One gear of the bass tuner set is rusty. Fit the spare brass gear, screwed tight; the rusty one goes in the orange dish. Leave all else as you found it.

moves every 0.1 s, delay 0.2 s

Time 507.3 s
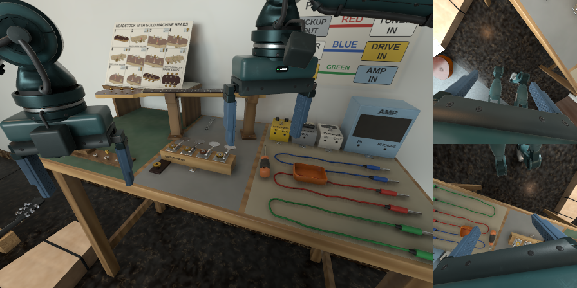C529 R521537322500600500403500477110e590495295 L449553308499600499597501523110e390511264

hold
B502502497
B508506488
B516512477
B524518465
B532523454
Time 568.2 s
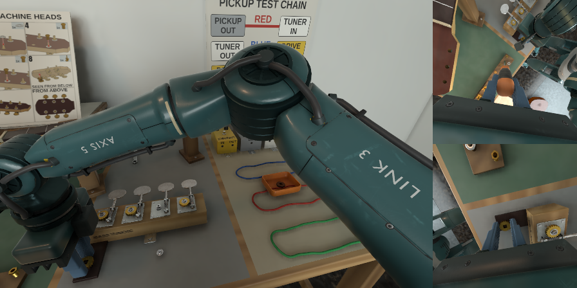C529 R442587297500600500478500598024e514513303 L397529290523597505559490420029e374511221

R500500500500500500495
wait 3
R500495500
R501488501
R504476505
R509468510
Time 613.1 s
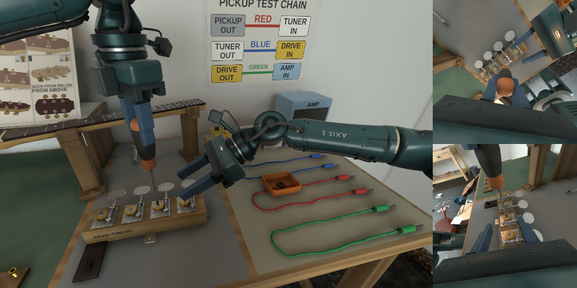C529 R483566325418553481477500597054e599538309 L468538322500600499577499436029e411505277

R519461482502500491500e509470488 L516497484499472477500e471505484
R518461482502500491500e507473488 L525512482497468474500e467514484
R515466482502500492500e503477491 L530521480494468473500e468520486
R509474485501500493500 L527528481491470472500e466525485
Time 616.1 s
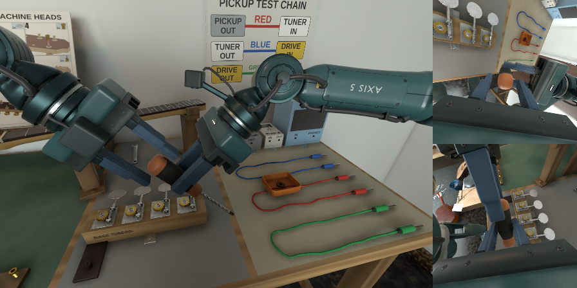C529 R484551310431571484477500597033e596521308 L477539307564575515573434517053e382519258

R509504511512488495500 L470465494
R515507517517482493500 L478474495500500501500
R519509522520479491500 L487485497
R523511526520477490500e496499502
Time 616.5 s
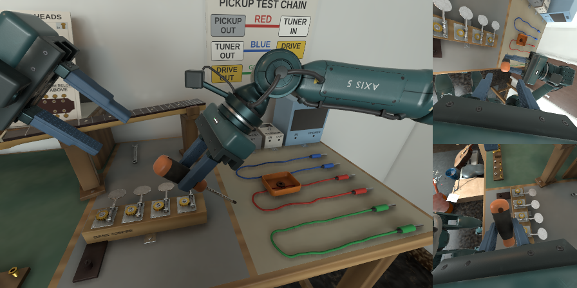C529 R487552314438577485462487591033e595521308 L465524304564575515573434516053e379517251

R525511529519476490500e496499502 L499499500
R525512530517475490500e496501503
R525514529516474489500e494502504
R524516528515474489500
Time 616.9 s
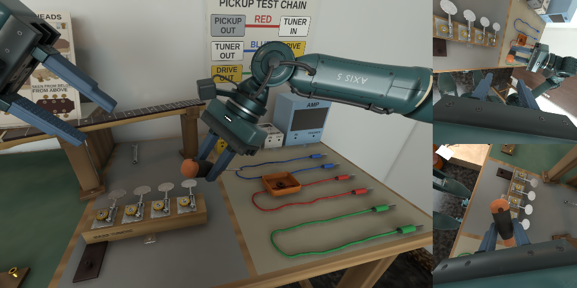C529 R497557325454588489431472567032e593522309 L463523304564575515574434516053e379516251

R523519527514474489500
R522522526513473489500
R520525522511472488500
R518528519510472488500
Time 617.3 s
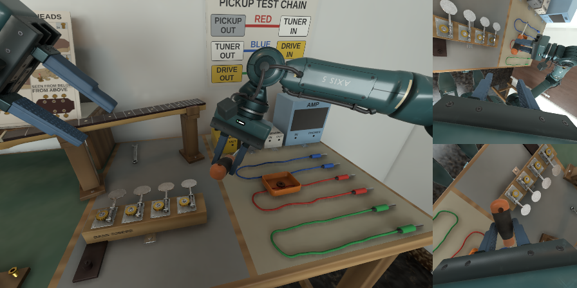C529 R507564337471596493408475530032e591523311 L463523304564575515574434517053e379516251

R515532516509471488500
R512534512507471488500e488505507
R508533507505475489500
R505530504504480491500
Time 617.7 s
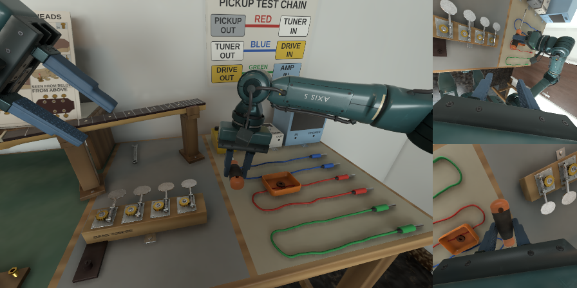C529 R513577343491600497401490488032e587527314 L463523304564576515574434516053e379516251

R502525501503487494500
R501518500
R500512500
R500508500500500500500
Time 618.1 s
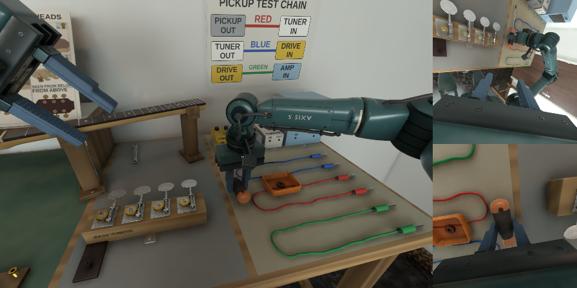C529 R515588345500600500405500468032e584530316 L463523304564575515574434516053e379516251

R500506500
hold
hold
R500500500500500500518
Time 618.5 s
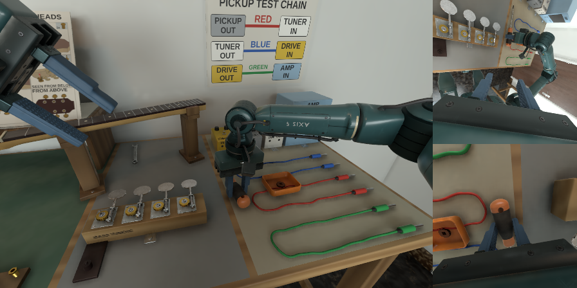C529 R515591345500600500405500468032e584531316 L463523304564575515574434516053e379516251

hold
hold
hold
R500499500
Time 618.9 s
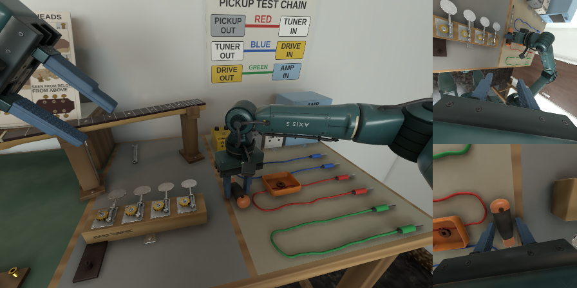C529 R515591345500600500405500468050e584531316 L463523304564575515574434517053e379516251

R500491500
R500480500
R500464500
R500452500
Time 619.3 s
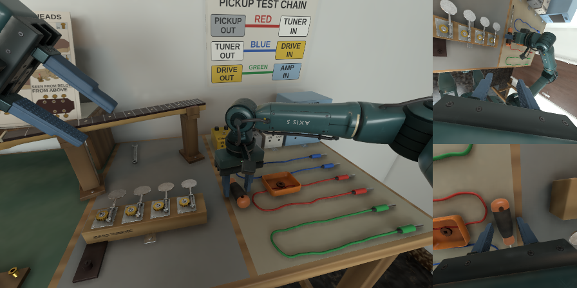C529 R515587345500600500405500468050e584529316 L463523304564575515574434517053e379516251

R499445500e496475495
R499447500e494475495
R500457501e493480496
R500472500
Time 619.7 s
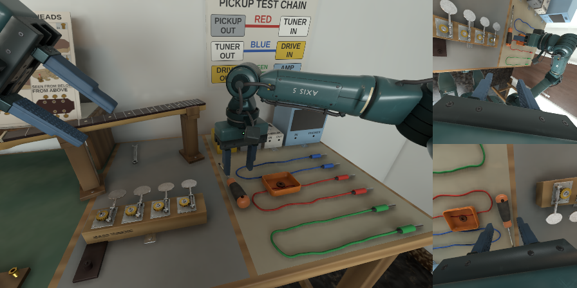C529 R515566345500600500405500468050e583520314 L464523304564575515574434516053e379517251

R500487500
hold
hold
R500500500
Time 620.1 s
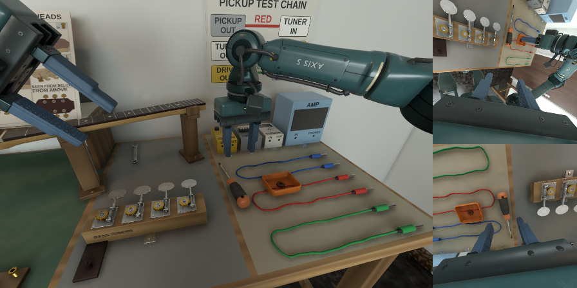C529 R515558345500600500405500468050e581517313 L463523304564575515574434517053e379516251

hold
hold
hold
hold
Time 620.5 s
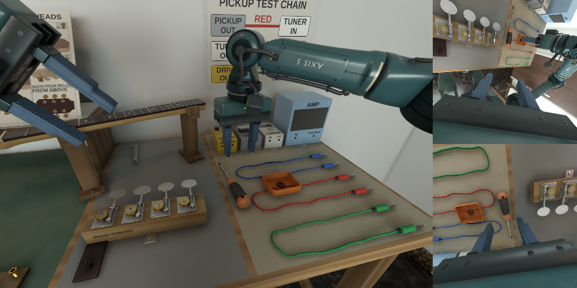C529 R515558345500600500405500468050e581517313 L463523304564575515574434516053e379516251

hold
hold
hold
hold
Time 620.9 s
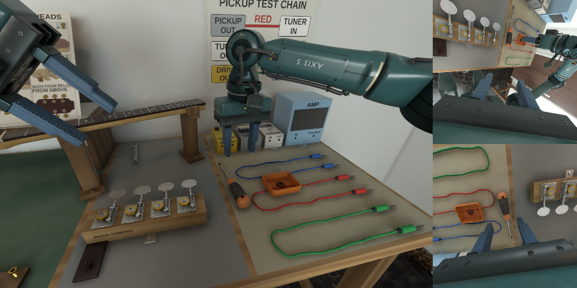C529 R515558345500600500405500468050e581517313 L463523304564575515574434516053e379516251

done
